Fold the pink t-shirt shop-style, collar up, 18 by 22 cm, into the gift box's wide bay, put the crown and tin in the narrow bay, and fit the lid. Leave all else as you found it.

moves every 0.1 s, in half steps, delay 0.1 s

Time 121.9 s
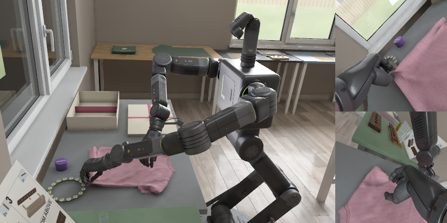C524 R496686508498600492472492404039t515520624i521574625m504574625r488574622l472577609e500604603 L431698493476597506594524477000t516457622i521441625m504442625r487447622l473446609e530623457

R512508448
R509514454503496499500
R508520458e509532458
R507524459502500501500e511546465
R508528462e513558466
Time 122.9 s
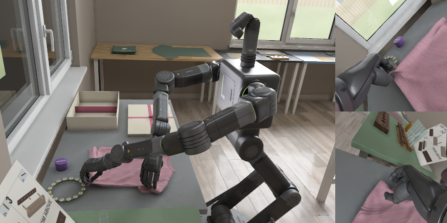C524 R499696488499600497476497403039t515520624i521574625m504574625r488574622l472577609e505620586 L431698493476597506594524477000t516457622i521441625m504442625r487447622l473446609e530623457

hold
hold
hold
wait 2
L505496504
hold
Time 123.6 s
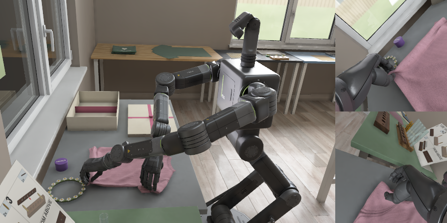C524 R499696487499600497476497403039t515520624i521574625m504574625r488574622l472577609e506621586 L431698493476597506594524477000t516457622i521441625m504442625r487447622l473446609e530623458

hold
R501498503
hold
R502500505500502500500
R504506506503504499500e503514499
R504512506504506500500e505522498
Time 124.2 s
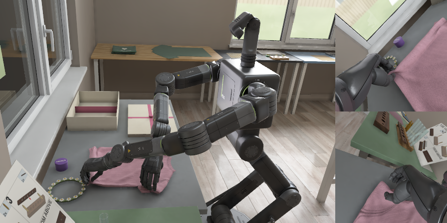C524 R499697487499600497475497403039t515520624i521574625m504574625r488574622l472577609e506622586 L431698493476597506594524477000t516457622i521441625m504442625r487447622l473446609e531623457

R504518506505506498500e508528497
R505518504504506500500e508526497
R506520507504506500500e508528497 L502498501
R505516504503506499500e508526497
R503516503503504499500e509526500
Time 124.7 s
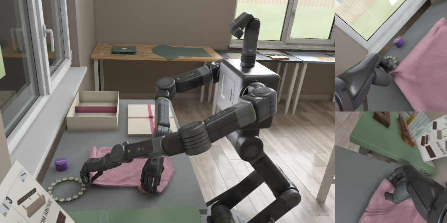C524 R500702488500600501470501405039t515520624i521574625m504574625r488574622l472577609e507627586 L431698493476597506594524477000t516457622i521441625m504442625r487447622l473446609e531623457

R501514503e509526500
R501512503e508524501
R499508502e506518501
hold
R501502503
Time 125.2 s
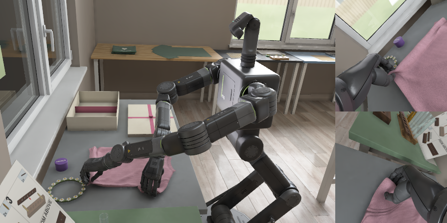C524 R500705488501600502469502405039t515519624i521574625m504574625r488574622l472577609e509633586 L431698493476597506594524477000t516457622i521441625m504442625r487447622l473446609e531623457

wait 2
Rt500501500m501500500r500496500l500496500
Rt501507500i500497500m500498500r500494500l500494500e505514504
Rt501515498i499493499m500496499
Rt501517497i499491499m500495499e508522506
Rt502525492i499487497m500492498r500497500l500497500
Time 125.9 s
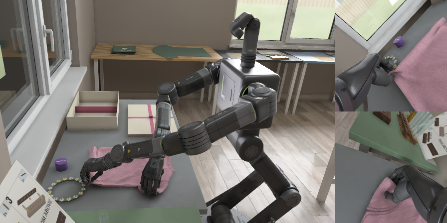C524 R500705488501600502469502405032t515524624i521571625m504572625r488569622l472572609e509634587 L431698493476597506594524477000t516457622i521441625m504442625r487447622l473446609e531623457

R501500503497500501500t502522492i500487497m500492498r500496500l500496500e508520506
Rt501514495m500493499r500495500l500495500e507520505
R504498502t501506499m500495500r500495500l501495500
Ri500493499r500496500l501495500e506518501
Rt500505499m500497500r500496500
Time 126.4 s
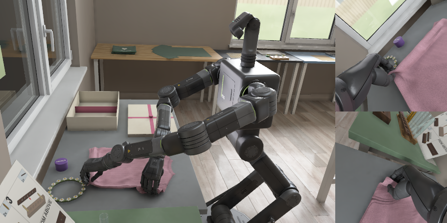C524 R499705488500600501469501405003t517544619i521561623m504562623r488564622l472566610e511639588 L431698493477597506594524477000t516457622i521441625m504442625r487447622l473446609e531623457

Rm500497500r500496500l500496500
Rt500507498i500492498m500496499
Rr500497500l500497500
Rt501510496i499490497m500496499
Rt501513495i499489497m501495499r500498500l500498500
Rt501515494i499487496m501494499
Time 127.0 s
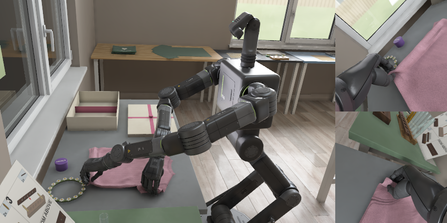C524 R500705488500600501469501405002t516543621i521560624m504560624r488557622l473559610e511640588 L431698493476597506594524477000t516457622i521441625m504442625r487447622l473446609e531623457

Rt502517492i500486495m501494497r500498500
Rt502518492i499485495m500493497l500498500
Rm500493497r500498500
R503500503497500501500
R500502504t502519491i500484494m500492497r500498500l500499500
R500502504500500500500l500499500
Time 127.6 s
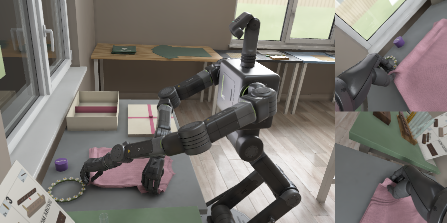C524 R500705488500600500469500405001t516543621i520560625m504558624r488555622l472557610e511640588 L431698493476597506594524477000t516457622i521441625m504442625r487447622l473446609e531623457

hold
Rt502520491
Ri499483494l500499500
hold
Rm501492497r500499500
Rt502521490l500499500
Ri498483493
Rm500491496r500499499
hold
R502496505499498502500 L502496505498498499500
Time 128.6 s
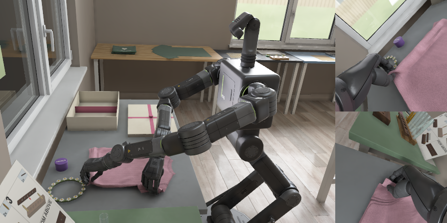C524 R500705488500600500469500405000t516543622i522559626m504558625r488553622l472554610e511640589 L431698493476597506594524477000t516457622i521441625m504442625r487447622l473446609e531623457

R500484511497494503500 L503496508494496499500
R500472515493492501500 L502494512491496500500
R498460519491490500500r500499500l500499500 L502492512488494502500
R500456520493490501500 L501488513490494502500
R499452522493490501500 L501488513490494502500
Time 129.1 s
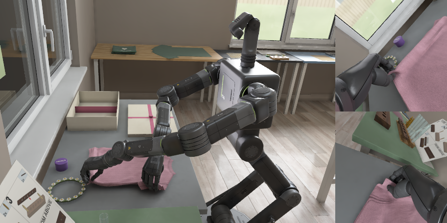C524 R499701491499600496474496404000t516543622i522560626m503557625r488552621l472554610e510639593 L431698494476597500595523478000t516457622i521441625m504442625r487447622l473446609e531624458

R500456524493490501500 L502490512488494502500
R500462526493490501500 L501490513489494500500
R500468526490488502500 L500490515489494500500
R499474528488488502500 L498488519488494502500
R497478531488486502500i498482493 L499488522488494502500
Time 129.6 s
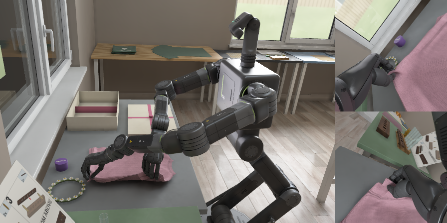C524 R499691496498599490483490402000t516543622i522560626m503557625r488552621l472553610e506635602 L431695496476597491596522481000t516457622i521441625m504442625r487447622l473446609e530625460

R497478536489486500500 L499486522488492502500
R497480538487486499500 L499484523488492502500
R497482538487488501500 L498484525487494501500
R498484539487488501500 L500486524487494501500
R498484539487486501500 L500488524487494501500
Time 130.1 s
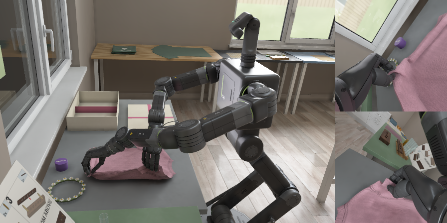C524 R498686503499598479494479402000t516543622i520560626m503557625r488552621l472553610e506634614 L430693501476595480596522485000t516457622i521441625m504442625r487447622l473446609e527625464

R498488539487486499500 L500490524487492501500
R497492536489488500500 L499492523488492502500
R499498537489488500500 L499496522488492502500
R498500534487488499500 L498498519488494502500
R499504532487488499500 L499500522488494502500
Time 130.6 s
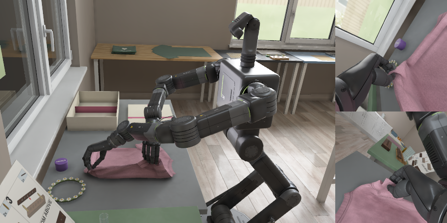C524 R497684512502595470504470405000t516544622i520560626m503557625r488552621l472553610e507636625 L430691506476592469597521489000t516457622i521441625m504442625r487447622l473446609e524625471

R497508531487488499500 L500502520489494500500
R499512532487488499500t502521490 L501506518489494500500
R497516531488488497500 L501508518488494502500
R498518530488488497500 L499508517488494502500
R499518528487488499500 L502510516488494502500
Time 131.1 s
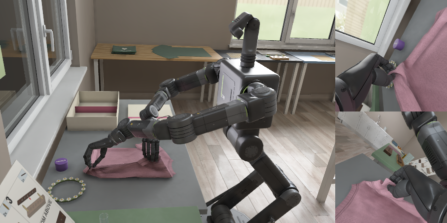C524 R497687520507591459514458410000t516544622i520560626m503557625r488551621l472553610e515646633 L430692511478588458597521492000t516457622i521441625m504442625r487447622l473446609e521627482

R499520528489490500500 L500510515488494502500
R499520523489490500500 L503510514488494502500
R499522523490490498500e519524502 L502508512491494500500
R499524522490490498500e518522499 L502510510491494500500
R498526519490492498500e516520498 L500512511493496501500
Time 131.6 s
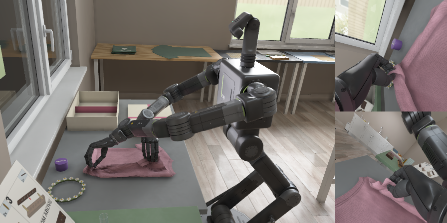C524 R496692526512586451521450416000t516544622i520560626m503557625r488551621l472553610e520653635 L429695514480584449598521495000t516457622i521441625m504442625r487447622l473446609e520629491

R499528517492492499500t502521490e516522494 L500514511493498501500
R500526515493494497500 L501514507493498501500
R502522512493494497500 L503512508494496499500
R501516507494494498500 L503508503496496500500
R501506503496496500500 Le504512511
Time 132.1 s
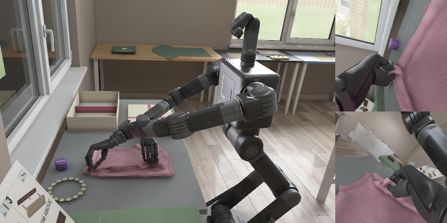C524 R496698530517583446524444421000t516544622i520560626m503557625r488551621l472553610e524657634 L429699516481581444598521496000t516457622i521441625m504442625r487447622l473446609e521632498

L503498499
R503498499
hold
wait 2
R501498498 L501498498
R502498496 L502500496
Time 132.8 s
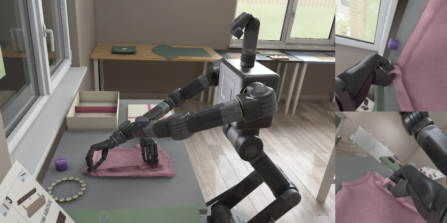C524 R496699531518582445526442422000t516544622i520560626m503557625r488551621l472553610e524658634 L429699516481580443598521497000t516457622i521441625m504442625r487447622l473446609e521633499

hold
hold
hold
R503498499506500502500 L501496498501500498500
R503498499510500502500t501514494i500485495m501494497r500502500l500502500 Lt502484493i499513495m500506497r500499500l500498500
R501496498512500503500t499500500i501493498m501499499r500506500l500505500 L501496498499500497500t500498499i500505498m500502499r500495500l500495500e503508503
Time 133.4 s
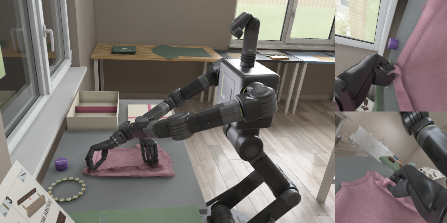C524 R496699530518582446526443422000t516544622i520560626m503557625r488551621l472553610e524658633 L429699516481580443598521497000t516457622i521441625m504442625r487447622l473446609e521634499

R500496500510500502500t499491502i501498499m501502500r500508500l500507500 L503496499499500497500t499508502i500499500m500498500r500493500l500493500e505510504
R502496501509500504500t498487502i500502499m501505500r500508500l500509500 L503498499500500496500t499512502i500496500m500496500r500493499l500493500e505510504
R502494501509500504500t499490502i500501499m500503500r500504500l500505500 Li500497500m500497500r500496500e502506505
R503496499511500505500t499490501i500506500m500506500r500506500l500507500 L502498501500500496500t500510501i500495500m500495500r500494500l500494500
R500494500511500505500t500497500i500503500m500502500r500503500l500503500 Lt500503500i500498500m500498500r500497500l500497500
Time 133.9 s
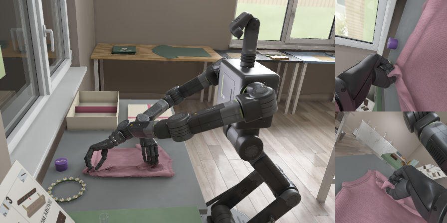C524 R496699531516587453527451417013t515533624i521561625m504561625r488561621l472563610e521654634 L429699516484581443598518497013t515467624i521439625m504439625r487440621l473437609e522635499

R502494501511500505500t500495500i500506500m500506500r500506500l500506500 L502494501t500505500i500495500m500495500r500494500l500494500
R502494501512500503500t500499500i500502500m500502500r500503500l500502500 L503494499501500498500t500501500i500498500m500498500r500497500l500497500
R504494502510500502500t500495500i500506500m500506500r500506500l500506500 L501494498500500496500t500505500i500494500m500494500r500494500l500494500
R504494502511500505500t500498500i500502500m500502500r500503500l500503500 L501494498502500496500t500502500i500498500m500498500r500498500l500498500
R501490503513504506500t500495500i500505500m500505500r500505500l500505500 L502490501505502498500t500505500i500495500m500495500r500495500l500496500
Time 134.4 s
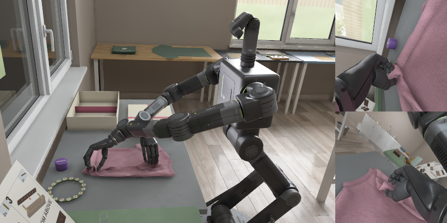C524 R495698531513592462529460413025t515527624i521567625m504567625r488567621l472569610e518650634 L429699516486581443599515497024t515473624i521434625m504434625r487433622l472431609e522635500

R501486503515506505500t500498500i500502500m500502500r500502500l500502500 L504484502509502500500t500502500i500498500m500498500r500498500l500498500
R501482507515508505500t500496500i500504500m500504500r500504500l500504500e480462511 L504478502511502500500t500504500i500496500m500496500r500496500l500496500
R502478510515508505500m500502500r500502500l501502500 L505472504511502500500i500498500m500498500r500498500l500498500
R501476513517508505500t501496500i500503500m500503500r500503500l501503500 L506468502513502499500t500504500i500497500m500497500r500497500l500497500
R500474515515510505500 L508466501513502499500
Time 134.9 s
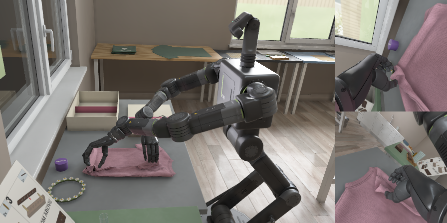C524 R495695533508596473525472408035t514522624i521572625m504572625r487573621l472575610e514643637 L429695517486585449599514496035t515478624i521428625m504428625r487428622l472426609e521633495

R493472521512518503500 L511466494517508496500r500498500l500498500
R486470527509524500500 L515464485519514495500i500499500m500499500
R474470535507528499500 L523462473523518493500
R463466540506530501500 L530462465523520493500
R453464547506530501500 L537458460523520493500
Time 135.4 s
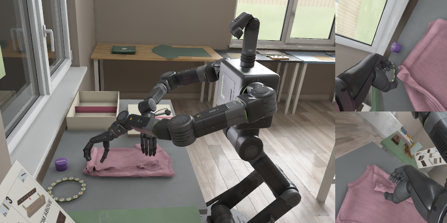C524 R492689540503598482511481402040t515519624i521574625m504574625r487574621l473576610e513634643 L432687515485592463599512490040t514480624i521426625m504426625r487425622l472423609e523629480

R448462549506530501500e505462535 L541458455523520493500
R443464551507530499500e504462530 L541458450523518493500
R441464551507530499500e504466526 L542462449523518493500
R444468548507528499500e504472521 L539466450524520491500
R448470545506528501500e505474519 L538468453524520491500
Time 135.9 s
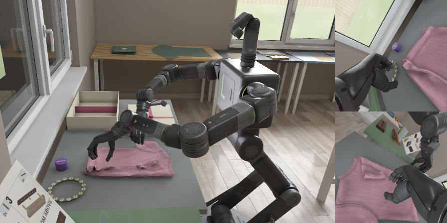C524 R479681552499599487485487402040t515519624i521574625m504574625r487574621l473576610e514625651 L441678505487598483597509476040t514480624i521426625m504426625r487425622l472423609e532625457

R457474538506530501500 L531472459526520491500
R468478529504528500500 L524476469523518493500
R482488516504518502500 L514486482515512496500
R493494506502508501500
hold
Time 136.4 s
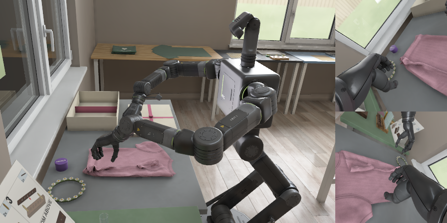C524 R469675561497600491463491407040t515519624i521574625m504574625r487574621l473576610e515620655 L448672497492600503592509463040t515480624i521426625m504426625r487425622l472423609e541623445

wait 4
R504498502
hold
hold
hold
B501500500
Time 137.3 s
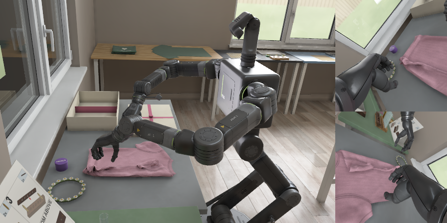C524 R469675561497600492463491408040t515519624i521574625m504574625r487574621l473576610e515620655 L448672497492600503592509463040t515480624i521426625m504426625r487425622l472423609e541623445

B509500500
B522500500
B535500500
B541500500
B540500500
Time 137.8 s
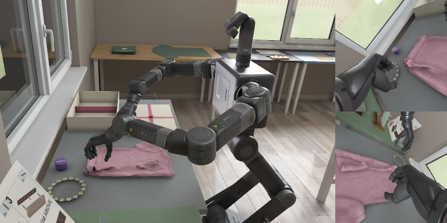C524 R459675559496600492463491408040t515519624i521574625m504574625r487574621l473576610e507620654 L439672496491600503592509463040t515480624i521426625m504426625r487425622l472423609e533623444

B529500500
R510492502 B514500500
hold
hold
hold
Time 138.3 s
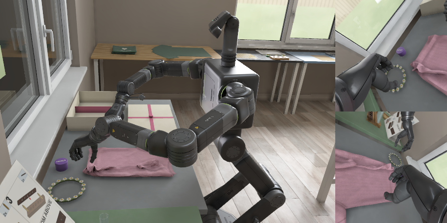C524 R449675558497600492463491408040t515519624i521574625m504574625r487574621l473576610e495620653 L428672494492600503592509463040t515480624i521426625m504426625r487425622l472423609e521623441

hold
hold
hold
hold
hold
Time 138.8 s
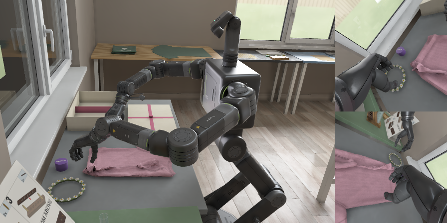C524 R448676558497600492463491408040t515519624i521574625m504574625r487575621l473576610e495620652 L427673494492600503592509463040t515480624i521426625m504426625r487425622l472423609e521623442

hold
hold
R489506500500510500500t500503500i500499500m500498500r500498500 L506506502503506503500t500498500i500502500m500502500r500502500l500502500
R478512499500520500500t500505500m500499500r500495500l500496500 L513514506506514507500t501495500m500501500r500505500l500505500
R470518500501528498500t501513497i500494499m500497499 L520522509507518509500t501486497i500507499m500503499
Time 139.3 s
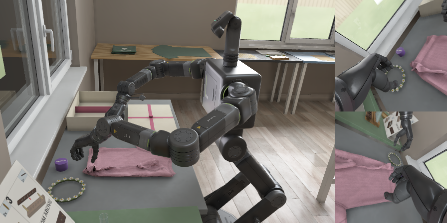C524 R447677558497600492457491410036t515522624i521573625m504573625r487573621l473576610e495621652 L429674495490599505591511459037t515479624i521427625m504427625r487427622l472425609e522624441

R463518499503528499500t500504500i500496500m500496500l500498500 L522522510506518511500t500496500i500504500m500504500r500504500l500504500
R459522499502528501500t499502500i500497500m500495500r500497500l500497500 L525526513505518509500t500498500i500504500m500504500r500503500l500503500
R454524500502528501500t499499502i500498501r500496500l500496500 L525528513505518509500t500501502i500503501m500504501r500505500l500505500
R452526501500528500500t499502500i500497500m500495500r500496500 L527530514507518509500t500498500i500504500m500504500
R452528501500528500500t500503500i500496500m500495500r500496500l500496500 L527532514507518509500t500497500i500505500m500505500r500505500l500505500
